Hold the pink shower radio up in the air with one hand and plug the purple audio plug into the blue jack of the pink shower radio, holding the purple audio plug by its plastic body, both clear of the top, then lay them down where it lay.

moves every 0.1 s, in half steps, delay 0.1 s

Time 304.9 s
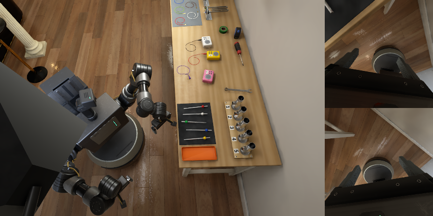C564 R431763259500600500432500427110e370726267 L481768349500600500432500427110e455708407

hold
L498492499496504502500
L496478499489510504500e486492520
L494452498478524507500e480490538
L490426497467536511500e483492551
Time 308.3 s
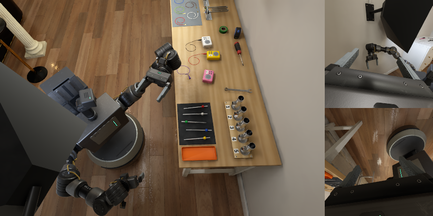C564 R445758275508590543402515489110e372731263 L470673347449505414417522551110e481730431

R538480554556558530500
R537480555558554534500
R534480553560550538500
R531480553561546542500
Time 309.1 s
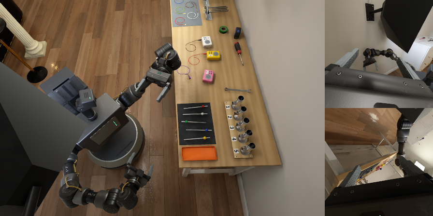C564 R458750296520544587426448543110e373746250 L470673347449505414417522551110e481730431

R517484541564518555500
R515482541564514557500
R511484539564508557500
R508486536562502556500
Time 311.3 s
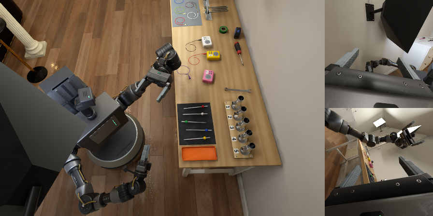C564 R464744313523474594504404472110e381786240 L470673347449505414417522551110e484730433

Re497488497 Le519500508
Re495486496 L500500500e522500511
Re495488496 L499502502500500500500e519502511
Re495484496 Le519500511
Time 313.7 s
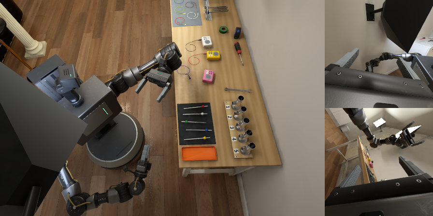C564 R464744313523474594504404472110e377762239 L470673347449505414416522551110e498721451

Re499478504 Le497482519
Re499476504 Le494480519
Re499478504 Le494482519
Re499480504 Le496482517
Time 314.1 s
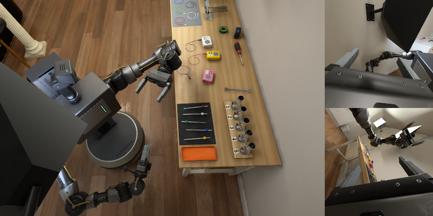C564 R464744313523474594504404472110e376757240 L470673347449505414417522550110e497717455

Re499480507 Le494480516
Re499476507 Le493478518
Re499474507 Le493476518
Re501474508 Le492474519
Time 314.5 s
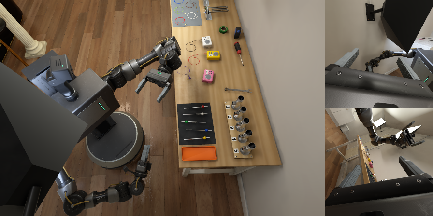C564 R464744313523474594504404472110e376752242 L470673347449505414416522550110e495712459

R500500500e501476508 Le492472519
Re501478508 Le491474516
Re502480507 Le494478513
Re502484507 L500498500e494482510
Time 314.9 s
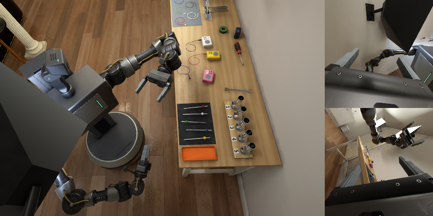C564 R464744313523474594504404472110e376748243 L470673347449505414417522551110e494708462

R500498500e500486506 Le495484509
Re500488506 Le496484507
hold
Re502490504 Le496488507
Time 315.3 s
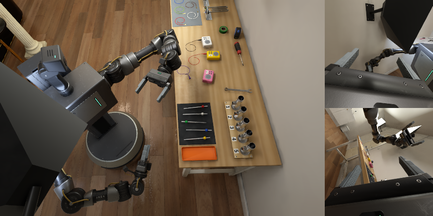C564 R464744313523474594504404472110e376746244 L470673347449505414417522551110e493704463

L500498500
Re500490503 Le498490506
R499500502
hold
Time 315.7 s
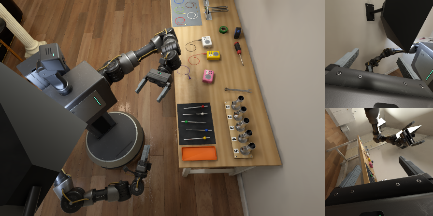C564 R464744313523474594504404472110e377744245 L470673347449505414417522551110e493703464

hold
hold
hold
L502500501
L509508505501496498500
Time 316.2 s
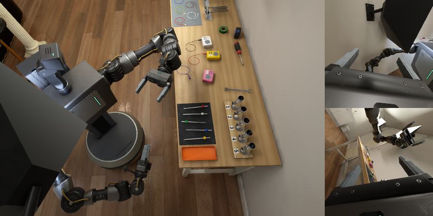C564 R464744313523474594504404472110e377744245 L470673347449505414417522551110e493702464

L527522515503490497500
L545540528504486493500
L562558545506480490500
L571574558512476486500
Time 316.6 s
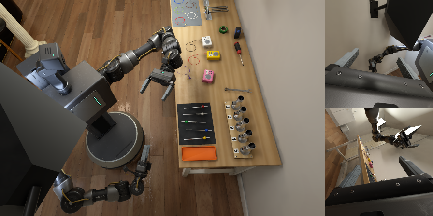C564 R464744313523474594504404472110e377744245 L477679351455508411414524545110e490703469

L572584572518472482500e432502573
L569588583524472478500e423484574
L559586590528474477500e419468570
L547578590530480478500e423456553
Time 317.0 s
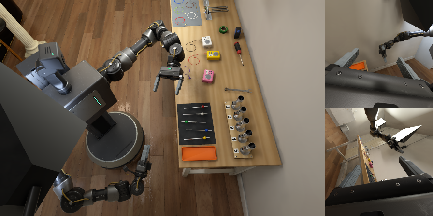C564 R464744313523474594504404472110e377743245 L491695366475524406410530532110e477704483

L536562584531484479500e434452541
L525550572528488482500e445452527
L516536556523492485500e457460519
L507522538516496490500e472472511
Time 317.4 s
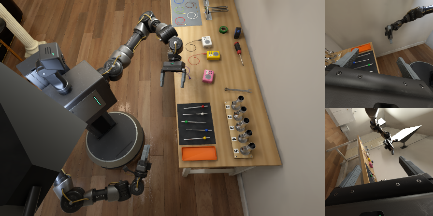C564 R464744313523474594504404472110e377744245 L497707382489544411411536529110e463695492

L503510518e487484502
hold
hold
hold
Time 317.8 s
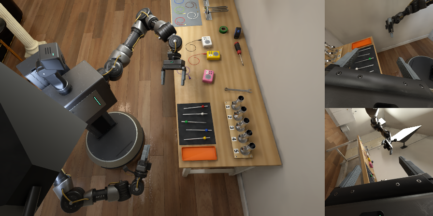C564 R464744313523474594504404472110e377744245 L498709385491549413412537530110e459691493

L502504507504504493460
L508512515509510484460
L516524530516522466460
L522534542522534453460
L528544556528544443460
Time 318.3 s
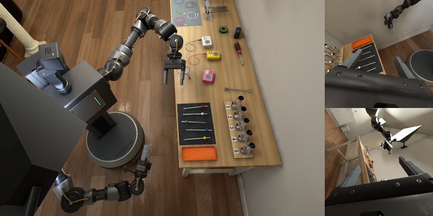C564 R464744313523474594504404472110e377744245 L500712388491554417419545538085e460689492

L530548563531552437460
L532550567532558438500
L534550568532562441500
L535550570534566445500
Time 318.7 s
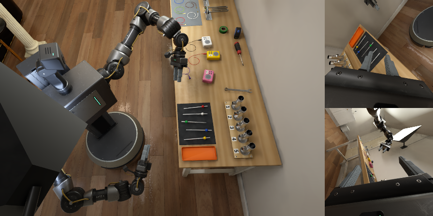C564 R464744313523474594504404472110e377744245 L506721400491573432460559570030e460677488

L535550570534570448500
L534548568535574453500
L535548570536576457500
L535546570536578465500
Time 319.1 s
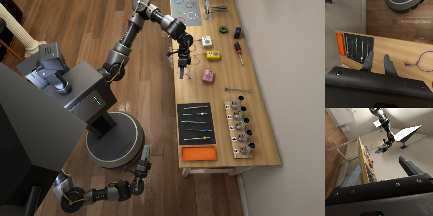C564 R464744313523474594504404472110e377744245 L512731414493589455517545587030e461661479

L535546570536580470500
L535546570536580476500
L532546567535576480500
L527542557530566486500
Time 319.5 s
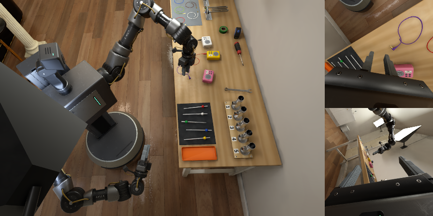C564 R464744313523474594504404472110e377744245 L519740427496598481568516571030e465650466

L522538542522552490500
L512530526514532493500e516494475
L505520512508514497500e509498487
L502508504504504498500e505500494
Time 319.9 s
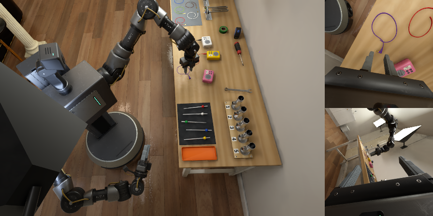C564 R464744313523474594504404472110e377744245 L524748436499600498591501542030e470648458

Le503502500
L500500500
hold
hold
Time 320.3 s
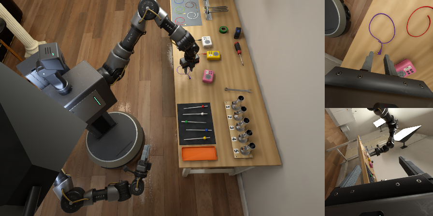C564 R464744313523474594504404472110e377744245 L524749437500600500591500541030e471648457

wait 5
L500506500500502500494
L504516501
L507532501500506500500
L511542502500506500500
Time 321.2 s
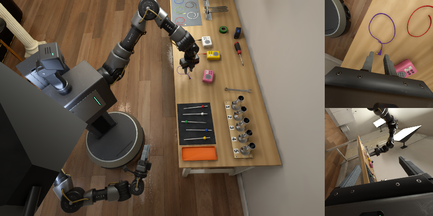C564 R464744313523474594504404472110e377744245 L524750437500600500592500540024e472649457

L509548502500506500500
L507546501500504500500
L503538500500504500500
L503530500
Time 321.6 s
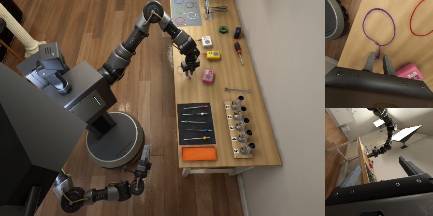C564 R464744313523474594504404472110e377744245 L526759437500600500593500536024e477654457

L500520500
L500512500
hold
hold
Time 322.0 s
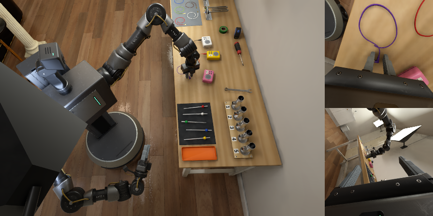C564 R464744313523474594504404472110e377744245 L527764438500600500593500535024e479657458

hold
L498500499500500500476
hold
hold
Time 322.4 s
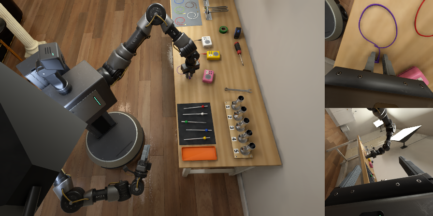C564 R464744313523474594504404472110e377744245 L526764437500600500593500536014e479657458

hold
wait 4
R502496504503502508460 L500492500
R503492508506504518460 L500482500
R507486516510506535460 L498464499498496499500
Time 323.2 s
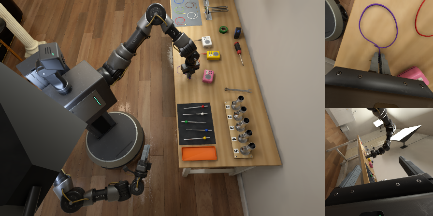C564 R464744313524474594506404472110e376744245 L526764437500600500593500535006e478656458

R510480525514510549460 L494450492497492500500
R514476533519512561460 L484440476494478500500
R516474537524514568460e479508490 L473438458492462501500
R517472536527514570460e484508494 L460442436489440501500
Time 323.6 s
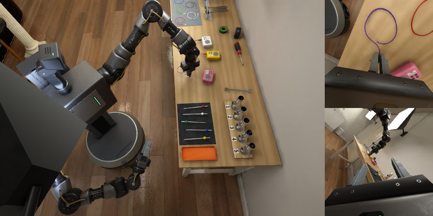C564 R466740318537475589532413462063e373746243 L525755435500600498591501542007e474652458

R516472537529516570500e489510498 L450446420485424503500
R517472536534518568500e493516505 L446450409480414504500
R516474537538518567500e502518510 L447452405478410507500
R517472536540520564500e508518515 L450454405478408510500
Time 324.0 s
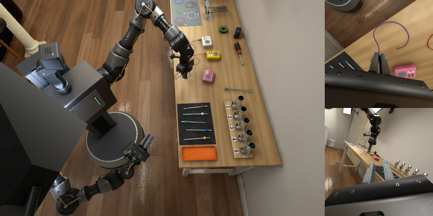C564 R469735325557481580562446443023e370748243 L516744421503599489562507579006e467649463

R515474534543520561500e517516520 L451456403477408512500
R515472534547522559500e523514525 L456456401476408516500e491500508
R515474534550522556500e532514530 L458458401473410519500e497498500
R514472536552524553500e538514538 L461460401473410522500
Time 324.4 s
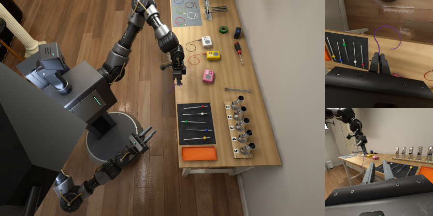C564 R473729333576488564565500424023e375752248 L506734400507597475495525597006e464649466

R514474533555526550500e544512543 L464464401472410523500
R513474534557528547500 L468466402471410528500
R514474533557528544500 L473468403468412531500
R515476534556528540500 L476470403469414534500
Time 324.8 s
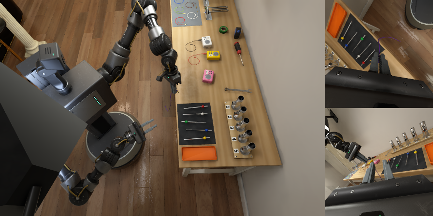C564 R475724339587494549546543422023e382754255 L500727383510593464444535575006e465648463

R518478531552526534500 L478470402469416536500
R522484527540520524500 L483474403469418539500
R530488520528514516500e536498550 L485474403468420541500
R534496516513508509500e528492535 L490478410469426539500
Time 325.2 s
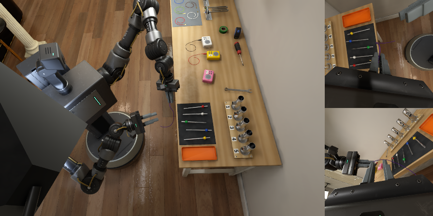C564 R479720345595501532520575437023e392756268 L495722364513587453406527523006e468644456

R533498510506504502500e519492521 L492482420472436536500
R525500508 L495488441479454527500e519500469
R516500506500500500500 L498492462484470518500e523510483
R507500504 L500496482492484509500e517512496
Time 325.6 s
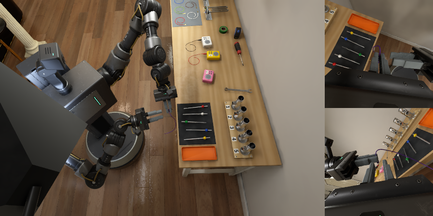C564 R485719348596503529515580442023e397754274 L494718348516581444403504478006e471642447

hold
hold
hold
hold
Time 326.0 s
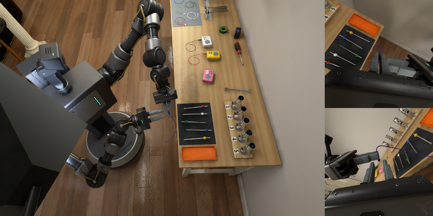C564 R486719348596503529515580442023e397754274 L494718346517580442404499471006e473643446

hold
hold
hold
hold
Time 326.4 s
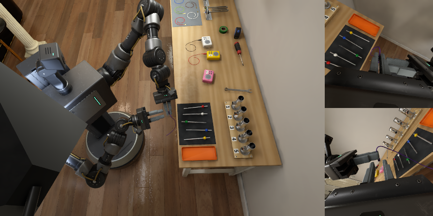C564 R486719348596503529515580442023e397754274 L494718346517580442404499471006e473643446

hold
hold
hold
hold
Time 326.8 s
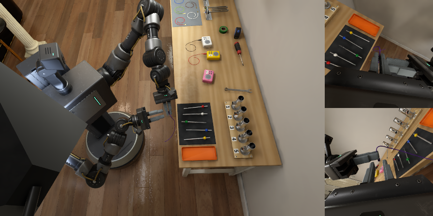C564 R486719348596503529515580442023e397754274 L494718346517580442404499471006e473643446

hold
hold
hold
hold
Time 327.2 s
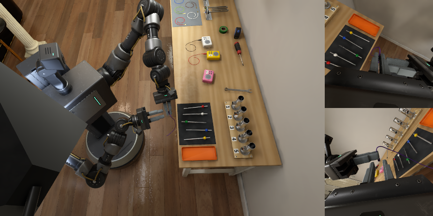C564 R486720348596503529515580442023e397754274 L494718346517580442404499471006e473643446

hold
hold
hold
hold
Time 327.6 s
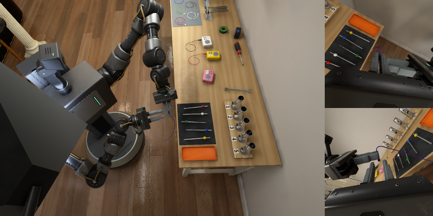C564 R486719348596503529515580442023e397754274 L494718346517580442404499471006e473643446

hold
hold
hold
hold
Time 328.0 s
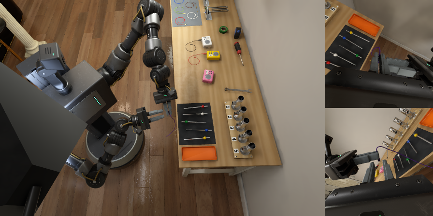C564 R486719348596503529515580442023e397754274 L494718346517580442404499471006e473643446

hold
hold
hold
hold
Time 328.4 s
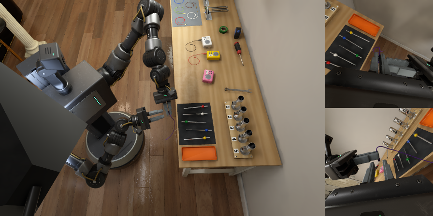C564 R486719348596503529515580442023e397754274 L494718346517580442404499471006e473643446

hold
hold
hold
hold
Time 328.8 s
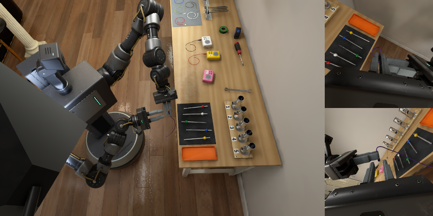C564 R486719348596503529515580442023e397754274 L494718346517580442404499471006e473643446

hold
hold
hold
hold
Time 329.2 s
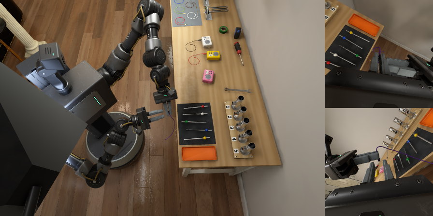C564 R486719348596503529515580442023e397754274 L494718346517580442404499471006e473643446

hold
hold
hold
hold
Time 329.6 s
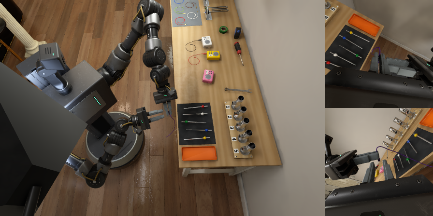C564 R486719348596503529515580442023e397754274 L494718346517580442404499471006e473643446

hold
hold
hold
hold
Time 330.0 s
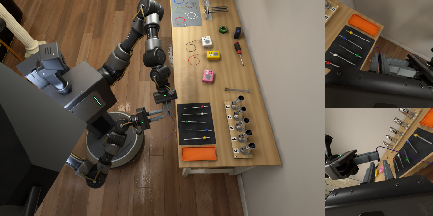C564 R486719348596503529515580442023e397754274 L494718346517580442404499471006e473643446

hold
hold
hold
hold
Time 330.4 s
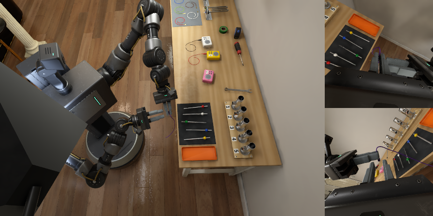C564 R486719348596503529515580442023e397754274 L494718346517580442404499471006e473643446

hold
hold
R506500502
R512502505500502500500
R521504510502504501500
